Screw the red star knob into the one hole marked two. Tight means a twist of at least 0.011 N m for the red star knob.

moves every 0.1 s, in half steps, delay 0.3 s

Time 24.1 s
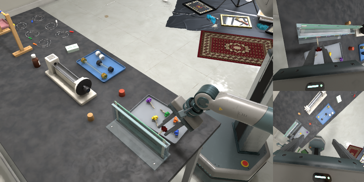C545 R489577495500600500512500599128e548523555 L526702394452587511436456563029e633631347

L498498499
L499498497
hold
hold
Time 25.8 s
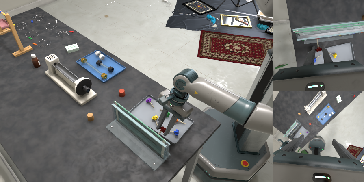C545 R489577495500600500512500599128e548523555 L526702393480597484428496569029e608637356

L500496496468502470500
L500496496477502479500
L499496497486502488500
hold
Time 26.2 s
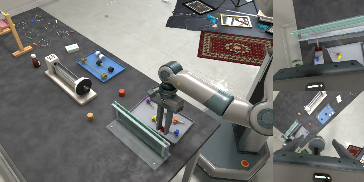C545 R489577495500600500512500599128e548523555 L526702393498594467430522568029e595640366

L499496497
hold
hold
L504496502500500500500
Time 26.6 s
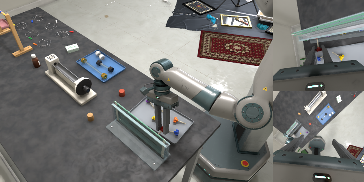C545 R489577495500600500512500599128e548523555 L526702393505591460432533566029e591640369

L504496505
L504496505499502502500
hold
hold
hold
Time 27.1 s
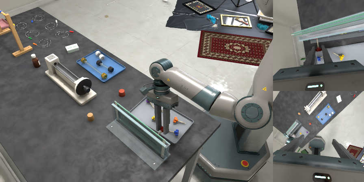C545 R489577495500600500512500599128e548523555 L526702393505591460432533566029e591640369

L505496503500500500513
hold
hold
R504498502
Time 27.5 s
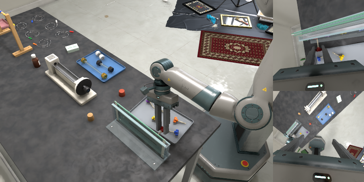C545 R489577495500600500512500599128e548523555 L526702393504591459432532566029e591641369

L501498503499502502500
L499498502489508517500
L499498502480516535500
L500500500468524558500
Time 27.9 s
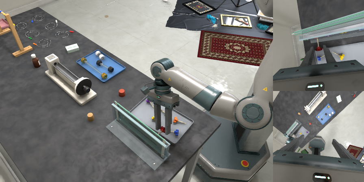C545 R489576495500600500512500599128e548523555 L527702393504591460432532566042e592641369

L502498501459530576500
L499496502457532588500e575506471
L498494504463528595500
L497492505470524599497e570514491
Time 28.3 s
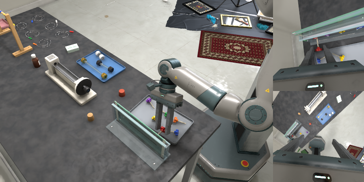C545 R488577495500600500512500599128e548523555 L526702392483585450432527568042e599642365

L498494508485516596500e566522502
L500492509501508586497e554524509
L503494508508504560500
L504494506506502532497
